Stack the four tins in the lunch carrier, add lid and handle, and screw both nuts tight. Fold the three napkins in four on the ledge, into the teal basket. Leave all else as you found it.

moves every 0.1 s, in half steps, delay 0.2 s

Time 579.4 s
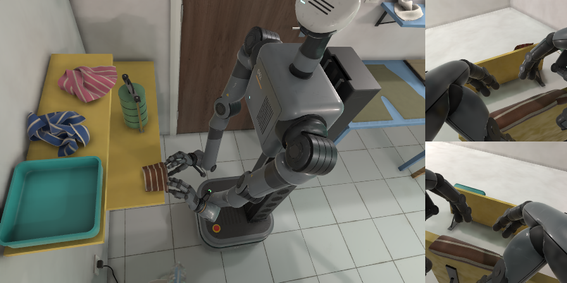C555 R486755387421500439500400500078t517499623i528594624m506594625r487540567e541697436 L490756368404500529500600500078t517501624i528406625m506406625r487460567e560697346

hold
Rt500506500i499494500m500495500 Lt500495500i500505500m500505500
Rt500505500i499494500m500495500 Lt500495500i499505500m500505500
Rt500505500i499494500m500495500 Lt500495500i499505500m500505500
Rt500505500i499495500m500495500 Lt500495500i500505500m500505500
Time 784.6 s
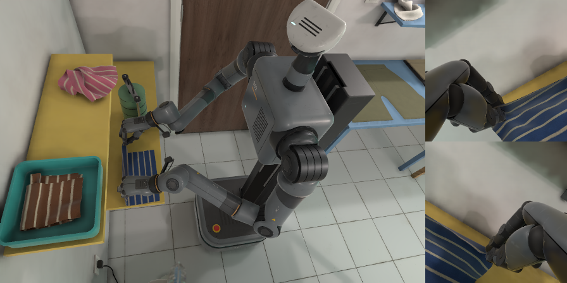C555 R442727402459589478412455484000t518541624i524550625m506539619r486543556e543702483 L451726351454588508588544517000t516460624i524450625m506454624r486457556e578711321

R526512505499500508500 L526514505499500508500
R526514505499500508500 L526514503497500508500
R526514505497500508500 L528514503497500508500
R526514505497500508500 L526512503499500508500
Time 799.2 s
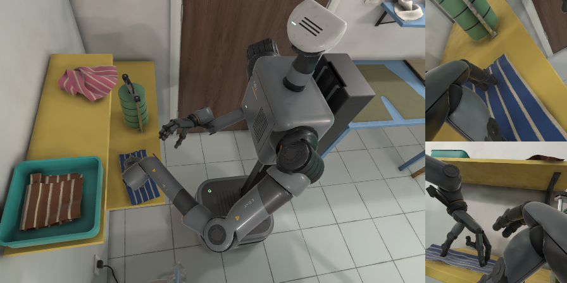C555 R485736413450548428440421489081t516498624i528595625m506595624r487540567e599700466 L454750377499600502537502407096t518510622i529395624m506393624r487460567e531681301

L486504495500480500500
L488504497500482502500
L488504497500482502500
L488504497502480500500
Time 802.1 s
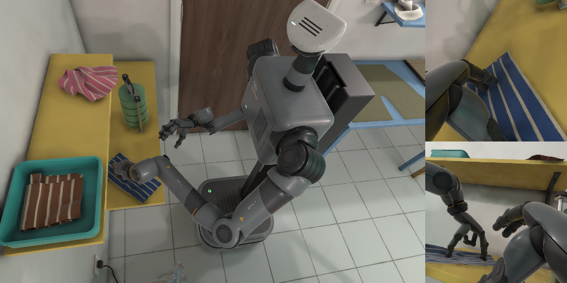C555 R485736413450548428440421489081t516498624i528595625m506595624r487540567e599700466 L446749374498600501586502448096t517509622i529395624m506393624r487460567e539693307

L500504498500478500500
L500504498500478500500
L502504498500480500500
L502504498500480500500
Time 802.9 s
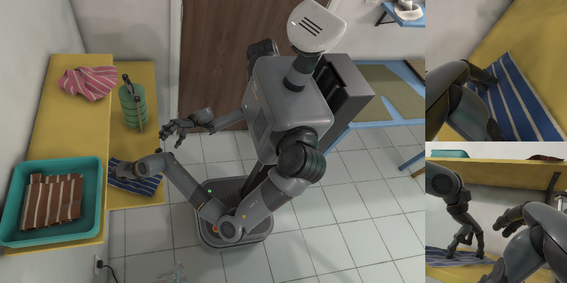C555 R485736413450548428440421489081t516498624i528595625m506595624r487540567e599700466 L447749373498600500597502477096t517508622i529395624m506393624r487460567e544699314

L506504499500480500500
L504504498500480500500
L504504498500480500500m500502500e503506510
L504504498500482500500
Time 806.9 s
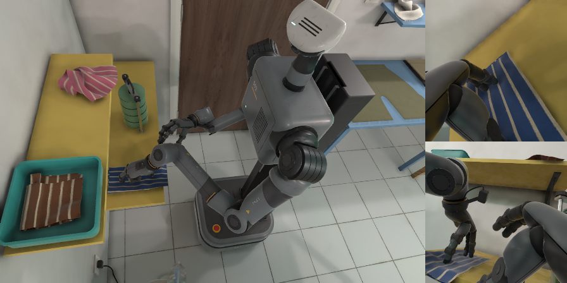C555 R484736413450548428440421489081t516498624i528595625m506595624r487540567e599700466 L456749374497600499598503519096t517508622i529395624m506392625r487460567e552705322

hold
hold
Lt501500500
L500502500m500500501
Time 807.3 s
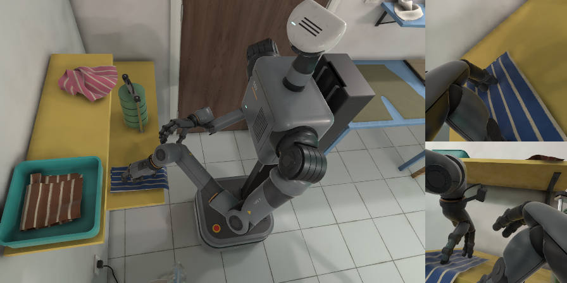C555 R485736413450548428440421489081t516498624i528595625m506595624r487540567e599700466 L457749375498600499598502519096t517508622i529395624m506393624r487460567e552706322

hold
hold
hold
hold
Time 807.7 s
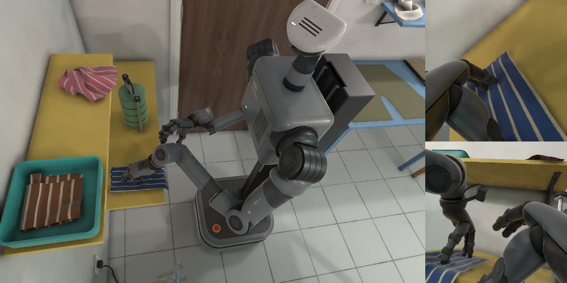C555 R485736413450548428440421489081t516498624i528595625m506595624r487540567e599700466 L457749375497600499598503519096t518508622i529395624m506393625r487460567e552706322

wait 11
R500500498 L500500500t501498502i500501500m500501500
R507504489499500506500 L500486500t500493503i500505501m500506500
R512508481499500512500e501502490 L500472498502500502500t499494502m500511500
R512510481499500512500e496502498 L509468493511502511500i500502500
R507508487499500508500e494504501 L519476486520502518500i500499499
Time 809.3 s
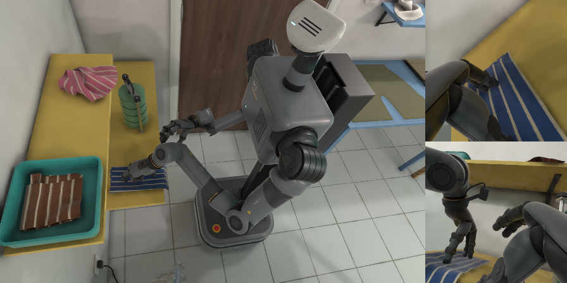C555 R486737411448546428443418489081t516498624i528595625m506595624r487540567e599700464 L457746375497600500598503519086t518503624i528403626m506399625r487460567e553706322

R505508488499500508500e494504499 L524478482524504520500i500498498m500502500
R505508490499500508500e492504499 L522480480524504520500
R503508490497500506500e492504501 L522480482524504520500
R503506490497500506500e492504501 L524484484524504518500t500502500i500499499
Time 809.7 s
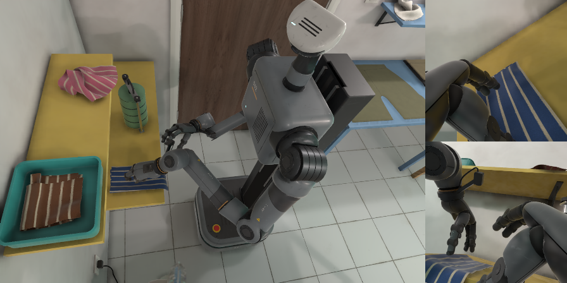C555 R487739408445542428449415490081t516498624i528595625m506595624r487540567e598701464 L461741372483597515597514517081t517502624i528404626m506404625r487460567e565707314

R503508492499500508500e492504501 L525488486524504520500t500491501i500503501m500506500r500500499
R505508494501500508500e494504499 L529494489522506520500t500500499i500502500m500501500r500500499
R505508494501502508500e494504499 L531496491520508520500t500495500i500503500m500502500
R503506492499502508500e494504501 L531496493520510520500t500504499i500500499m500497500r500500501
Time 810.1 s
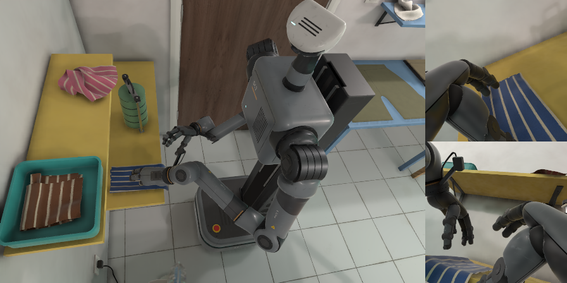C555 R488740407443538427453412491081t516498624i528595625m506595624r487540567e596702464 L467738370470590532595525517075t517498625i528405625m506407625r487460566e579706308

R503506492499502506500e492504501 L531498493522510522500i500499500r500500501
R503508494499502506500e492504501 L531500491522510522500
R505508494499502508500e492504501 L531500493520508520500t500502500
R505508494499500508500e490504501 L529500493520508520500
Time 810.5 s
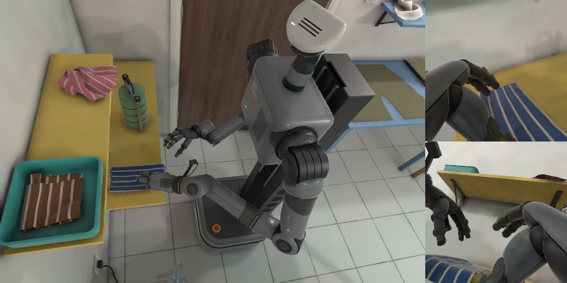C555 R488742405440534428458410492081t516498624i528595625m506595624r487540567e595703464 L473736369460578548591538515080t517501624i528405625m506405625r487460567e593705309

R503508492499500506500e490504501 L529498493520510520500
R503508492499502506500e490504501 L531500493520508520500
R503508492499502508500e490504501 L529506495512506523500
R503510492499502508500e490506501 L526514499501502528500
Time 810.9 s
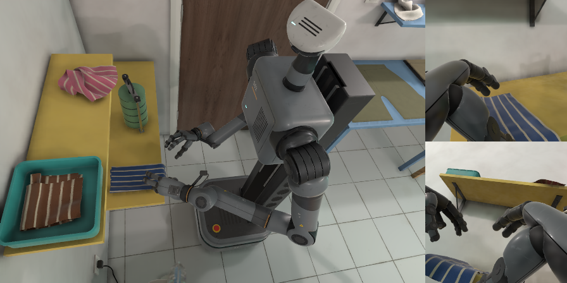C555 R489743404437530428463407493081t516498624i528595625m506595624r487540567e593703464 L479735368453564561586549515081t517502624i528405625m506405625r487460567e605705317

R503508492499502508500e490506499 L526516503495500530500
R503508490501504506500e490504499 L526516503495498530500
R503508490499504506500e490504499 L526514501495500530500
R503510490499502508500e488506499 L526516503495500530500
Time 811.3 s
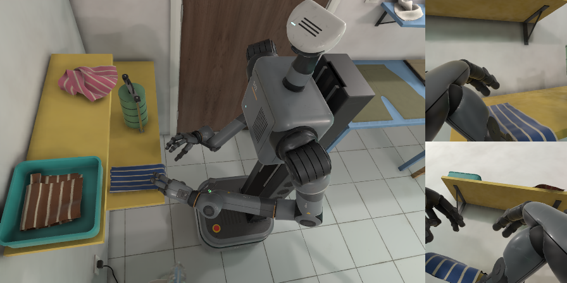C555 R490745402435527429468406494081t516498624i528595625m506595624r487540567e591704464 L484737368442555561575564514081t517502624i528405625m506405625r487460567e612705330

R503508490501502508500e486506499 L524514502495500528500e504500522
R503510490501502506500e486504501 L524514502495500528500e498500504
R503510490499502506500e486506501 L524514502495500530500e495502493
R503510490499502508500e484506498 L524516502495500530500e491504493
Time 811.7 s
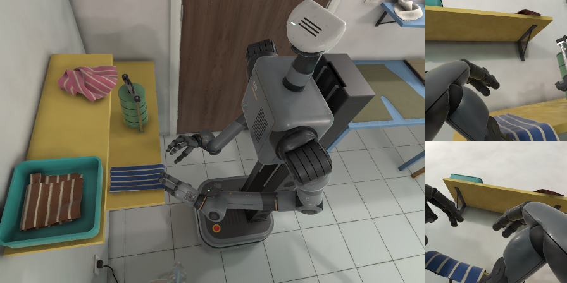C555 R490747400431523431473404495081t516498624i528595625m506595624r487540567e588706464 L490740369430542559557581511081t517502624i528405625m506405625r487460567e614705340

R503508490499504508500e484506496 L518518504493494525500e488506501
R501510488499504506500e484506496 L511524507492488521500e489506509
R501512486499502506500e482508494 L509524509490484521500e485506513
R503512488499502508500e482508494 L507524509490484521500e483508510
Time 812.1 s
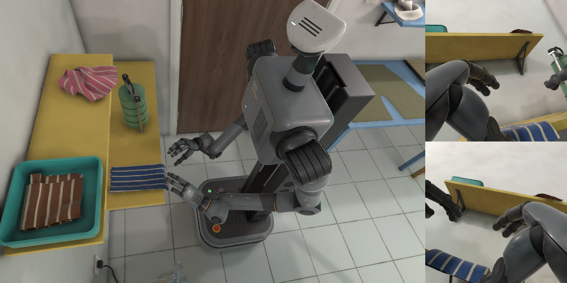C555 R491749398429518432479402496081t516498624i528595625m506595624r487540567e585707463 L493744369421530553540591508081t517502624i528405625m506405625r487460567e612706340

R503512486499504508500e482506494 L507524507490484521500e477508508
R501510486499504506500e482506494 L509526507492484521500e474510503
R501510486501504506500e482506494 L507524507492484521500e470510501
R501512488501502506500e482506494 L507522507490484519500e470510501
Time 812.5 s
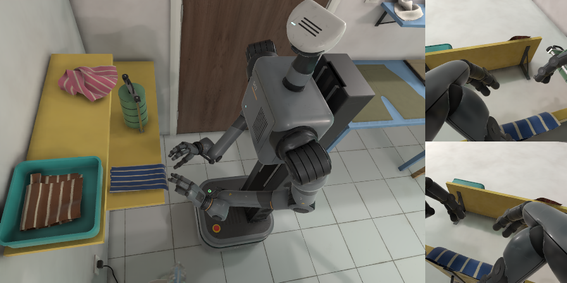C555 R491751395426514434483401497081t516498624i528595625m506595624r487540567e582708462 L495748370412521542525597506081t517502624i528405625m506405625r487460567e609707342

R503506494500502504500e488504495 L504514504493490511500e480506500
R500502498
hold
hold
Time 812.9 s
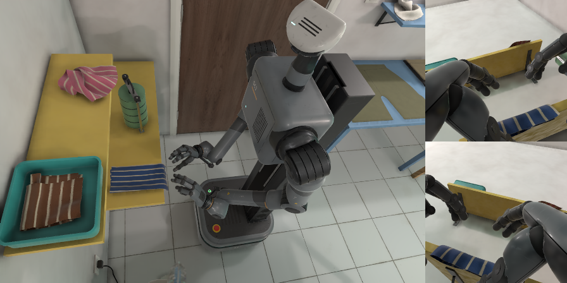C555 R492752393425512435487401497081t516498624i528595625m506595624r487540567e578709461 L496751371406512533514599502081t517502624i528405625m506405625r487460567e603709342

hold
hold
L500502498
L498502498
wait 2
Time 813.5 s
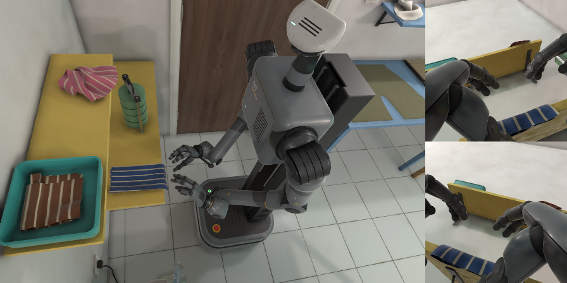C555 R492752393425512435487401497081t516498624i528595625m506595624r487540567e578709461 L496752371406512533514599502081t517502624i528405625m506405625r487460567e603709342

hold
R490508495499502506500 L492506501499498506500
R481514490499506512500 L482512500499494512500e456512500
R475514487499506514500 L474516499497492514500e444514498
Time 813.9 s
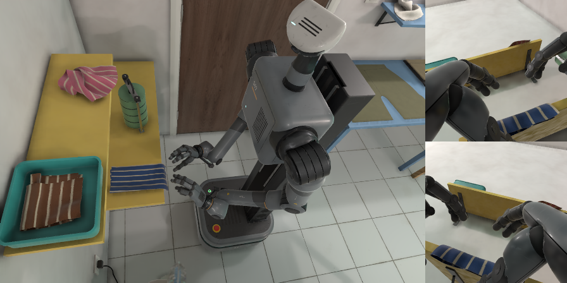C555 R491753393424511436488401498081t516498624i528595625m506595624r487540567e577710460 L495752371406511533512599502081t517502624i528405625m506405625r487460567e601710342

R475514487499506512500 L474514499497494514500e444510498
R477508490499504510500 L476508498497496510500
R477504494499502506500 L476504496499498506500
R474502495500500504500 L474502495500500504500
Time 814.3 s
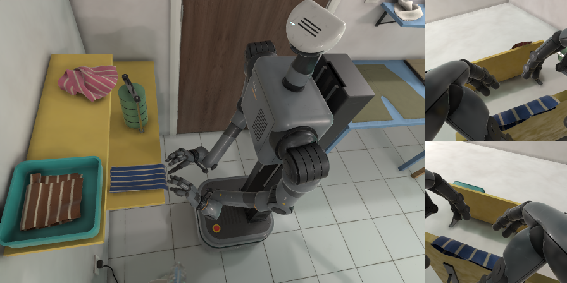C555 R486755391421503439497400499081t516498624i528595625m506595624r487540567e570712454 L490755371404503529503600501081t517502624i528405625m506405625r487460567e592712342

R476502498500500504500 L476502498500500504500
R484502498 L484502498
hold
hold
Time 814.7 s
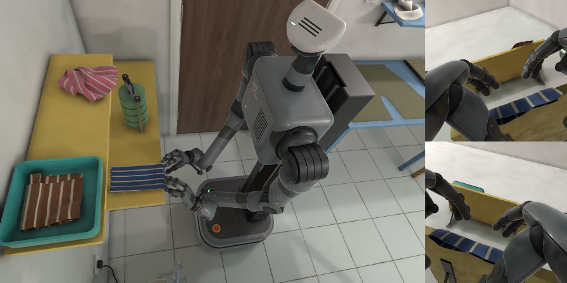C555 R482756390421500439500400500081t516498624i528595625m506595624r487540567e562713450 L485755370404500528500600500081t517502624i528405625m506405625r487460567e584713342

hold
hold
R496500500t501501500i500498500m500497500 L492500497t500498500i500502500m500503500
Rt501506500i499492500m500491500 L486500497t500492500i499507500m500508500
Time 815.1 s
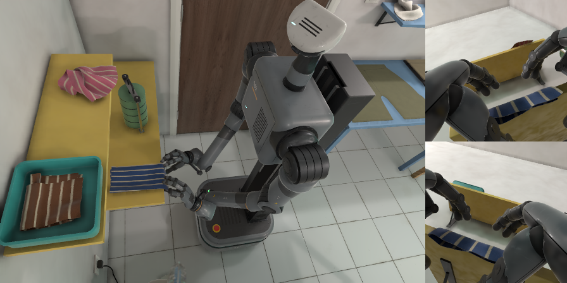C555 R481756390421500439500400500081t516498624i528595625m506595624r487540567e562713450 L485755370404500528500600500081t517502624i528405625m506405625r487460567e583713342

R496498498t500510500i499489500m500488500 L488498499t500489500i499511500m500512500
Rt500510500i499489500m500489500 L492498499t500489500i499511500m500511500
R498496500t500509499i500496500m500495500 L496496500t500497500i500503500m500505500
R500496500t500498500m500499500 L498496500t500497500i500504500m500503500
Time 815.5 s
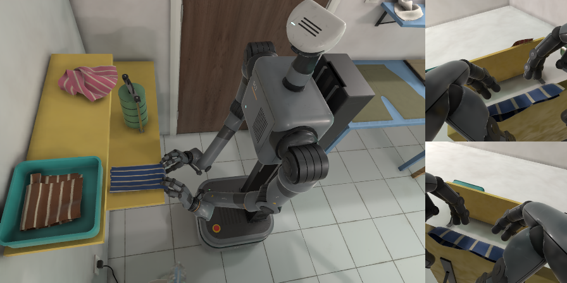C555 R481756390421500439500400500064t517505624i527586625m506585625r487540567e561713450 L483755369404500528500600500063t517494624i527414625m506414625r487460567e581713342

R500496500t500506500i500495500m500495500r500500499 L500496500t500497500
R500496500t500501500i500498500m500499500r500501500 L500496500
R500496500t500505500i500498500m500497500r500500499 L500496500t500495499i500502499m500504499r500500499
Rt500501500i500501500m500501500r500500501 Lt500499500i500500499m500501500r500500499
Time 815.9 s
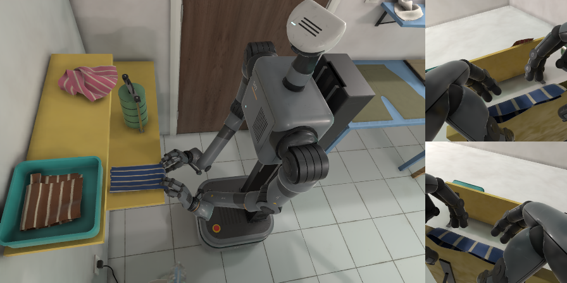C555 R480755390421500439500400500052t517512624i527580625m506580625r487540566e562713450 L482754369404500528500600500053t517488624i527419625m506419625r487460567e582713342

R500498500m500501500 Lm500499500r500499500
Li500499500m500498500r500500501
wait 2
R502498500t500504500i500495500m500495500 L504498500t500495499i499505500m500505500
R504498500 L508496501t500495499
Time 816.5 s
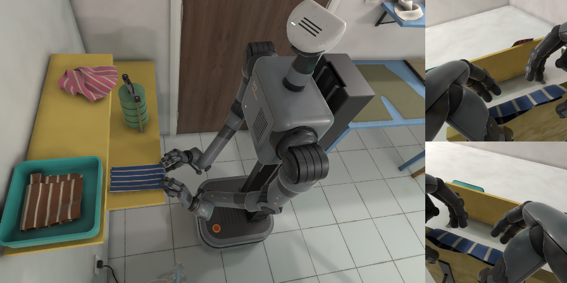C555 R480754390421500439500400500052t517513624i527581625m506581625r487540567e562713451 L482754369404500528500600500052t517487624i527419624m506419624r487460567e582713342

R506498503t500505500i500495500m500495500 L512498501t500495500i500505500m500505500
R506498503t500505500i499494500m500495500 L512498501t500496500i500504500m500505500
R506498501m500496500 L510498501i500504500m500505500
R506498501t500500499i500499500m500499500 L510498503t500497500i500504500
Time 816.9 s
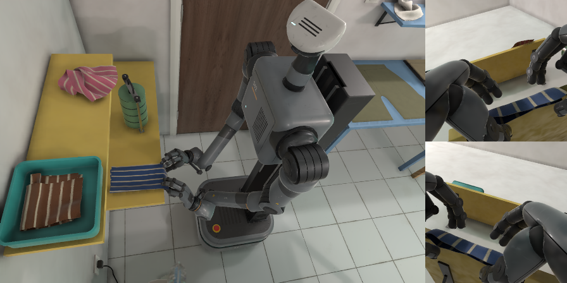C555 R481754390421500439500400499040t517518624i526575625m506575625r487540567e564713451 L485753369404500528500600500040t517482623i526425624m506425624r487460567e584712342

R506498501t500507498i500496499m500497499r500500499 L508498503i500501500m500501500r500500499
R504496500t500502500i500499500m500499500 L506496501t501489498i500505499m500505498r500500497
Rt500504500i500497500m500498500 Lt500499500i500499500m500501500r500500499
Rt500508499i500495499m500495499r500500497 L500500500t500493499i500504500m500504499r500500499
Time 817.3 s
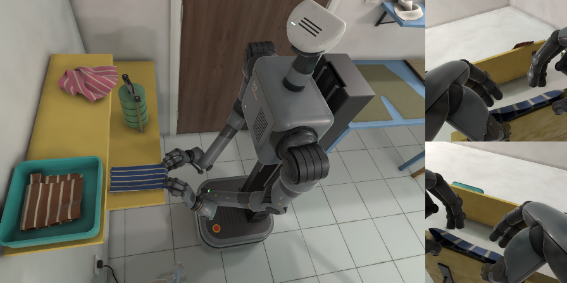C555 R482753390421500439500400500032t517523623i526570624m506571624r487540567e565712452 L486753370404500528500600500032t517477623i526429624m506429624r487460566e587712342

Rt500499500i500501500m500501500r500500501 Lt499504501i500498501m500497501r500500502
Rr500500501
Rm500503501 Lt500504501m500497501r500500501
R500500500
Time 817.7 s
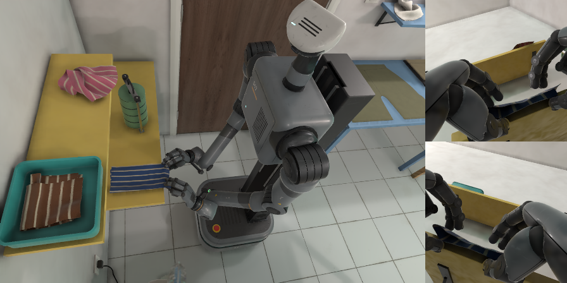C555 R482753390421500439500400500028t517525623i526569624m506570624r487540566e565712452 L486753370404500528500600500029t517475623i526429624m506430624r487460566e587712342

hold
Rt500502500i500498500m500498500 Lt500497500i500502500m500502500
R502500500t500505500i500495500m500495500 L504498500t500494500i500505500m500505500
R504498500m500495500 L508498501
R506498501t500504500i500495500m500495500 L510498501t500495500i500505500m500505500
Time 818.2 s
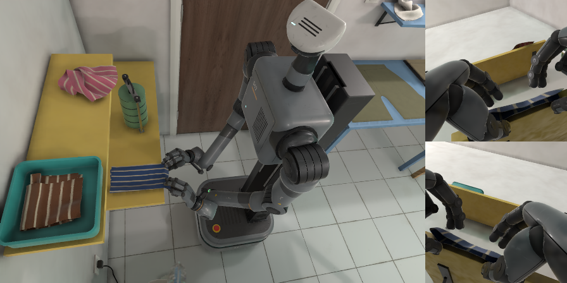C555 R482753390421500439500400500029t517524623i526569625m506570625r487540567e565712452 L486752370404500528500600500029t517475624i526430625m506430624r487460567e587712342

R506498501t500503500i500495500m500495500 L508498501t500496500i500505500m500505500
R504498500t500503500i500495500m500495500 L506498501t500496500i500505500m500505500
R504496500t500503500i499495500m500495500 L504498500t500496500i499505500m500505500
Rt500504500i499495500m500495500 L502496500t500496500i499505500m500505500
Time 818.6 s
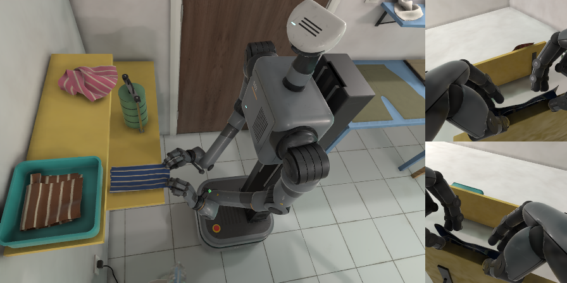C555 R484753390421500439500400500019t517528623i525563625m506563625r487540567e566712453 L488752370404500528500600500017t517470624i525436625m506437625r487460567e589712342

R502498502t500504500i499494500m500495500 Lt500496500i499505500m500505500
R502498500t500504500i499494500m500494500 L500498500t500496500i499506500m500505500
R502498500t500504500i499494500m500494500 Lt500495500i499506500m500505500
Rt500504500i499494500m500494500 L498498500t500495500i499506500m500505500
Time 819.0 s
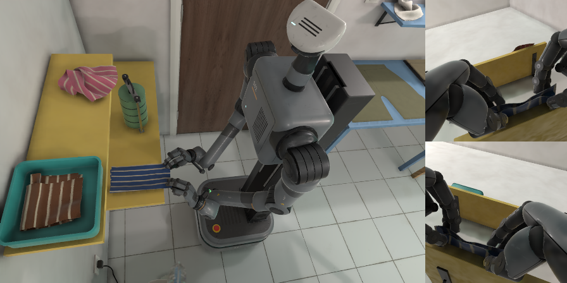C555 R484752390421500439500400499009t517532623i524557625m506558625r487540567e567712453 L488752370404500528500600500007t517466624i525442625m506442625r487460567e589712342

Rt500504500i499494499m500494500 Lt500495500i499506499m500505500
Rt500504500i499494498m500494499 L498500500t500495500i499507499m500505500
Rt500505500 Lt500493499m500506499
Rt500506500i500497499m500497499 Lt501492497m500504498
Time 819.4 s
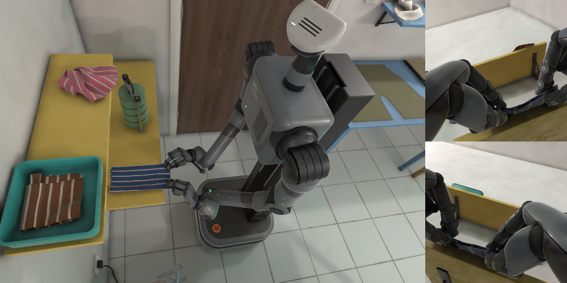C555 R484752390421500439500400500000t517535624i524551625m506550625r487540567e568712453 L488751370404500528500600500000t517463625i524447625m506448625r487460567e589712342

Rt501507498m500497498 Lt502480493i499511496m500509495r500500498
Rt502519493i499490496m500490495r500500498 Lt504469487i499517493m500514492r500500497
Rt504529487i499484493m500485492r500500497 Lt505466484i498519492m500515491r500500497
Rt504532485i499482492m500484491 Lr500500497
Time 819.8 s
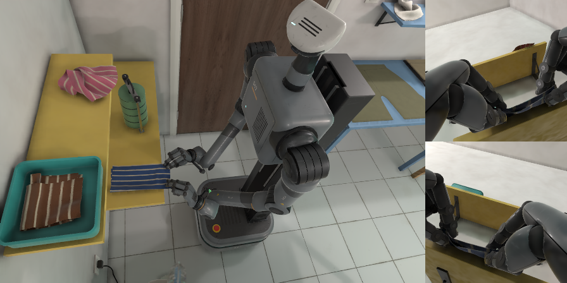C555 R484752390421500439500400500000t517536624i524551625m506549625r487540566e567712453 L488751370404500528500600500000t516462624i524448625m506450625r487460565e589712342

Rr500500497 Lr500500497
Rm500486491r500500497 Lr500500497
Lr500500497
Rr500500497 Lr500500497
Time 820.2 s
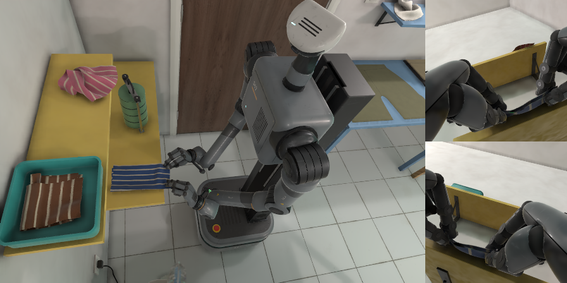C555 R484752390421500439500400500000t516537624i524550625m506547624r487540563e567712453 L488751370404500528500600500000t516461624i524449625m506450625r487460562e589712342

hold
Rr500501497 Lr500499498
hold
Rr500501498 Lr500499499
Rr500501498 Lr500499499
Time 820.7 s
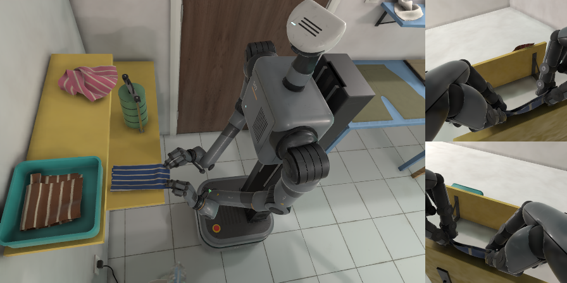C555 R484752390421500439500400500000t516537624i524550625m506547624r487541558e567712453 L488751370404500528500600500000t516461624i524449625m506450625r487459557e589712342

Rr500501499 Lr500499499
Rr500501499 Lr500499499
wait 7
R496490500500500496500 L498490498500500496500
R494480499501500490500e522496524 L496480498501500490500e532496485
R496476500501500488500e525494531 L494476497501500488500e536494479
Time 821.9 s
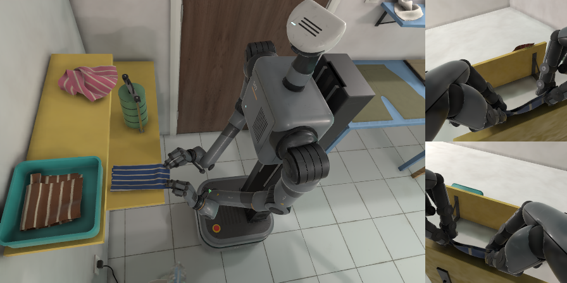C555 R484751390421501439499400499000t516537624i524550625m506547624r486543556e568712454 L488751370404501528501600500000t516461624i524449625m506450625r486457556e590712341

R498478500501500488500e525492529 L494478497501500488500e534494483
R492478499503500486500 L492480497503500486500e531494487
R490480499504500484500 L490480499504500484500e531492487
R488480499502500484500 L488480499504500484500
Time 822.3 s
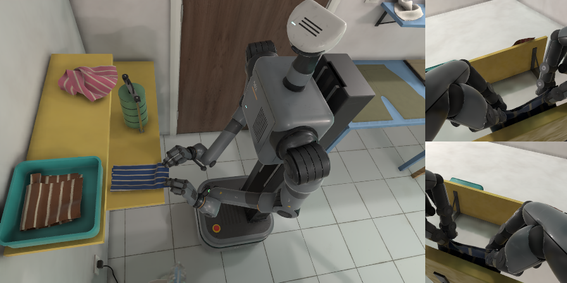C555 R483747390421508439491400498000t516537624i524550625m506547624r486543556e572711459 L486747370404509528509600501000t516461624i524449625m506450625r486457556e596711339

R488480499502500484500 L488478497504500484500
R488480497504500484500 L490480497502500482500
R488478497504500482500 L488478497502500482500
R486478499504500482500 L486478497504500484500
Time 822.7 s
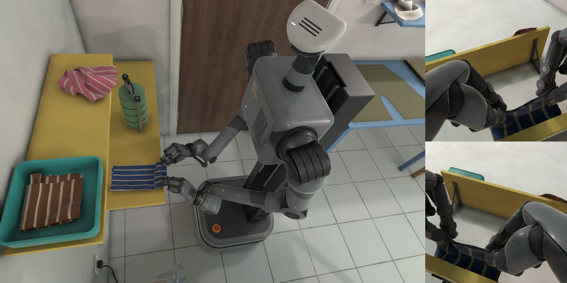C555 R480743389423520439478403496000t516537624i524550625m506547625r486543556e579709462 L484742369407521529523597504000t516461624i524449625m506450625r486457556e604709337

R484476498504502482500 L482478496504500482500
R480476496502502482500 L480478496504500482500
R480476496502500482500 L482476496504500482500
R482476496504500482500 L482476496502500482500
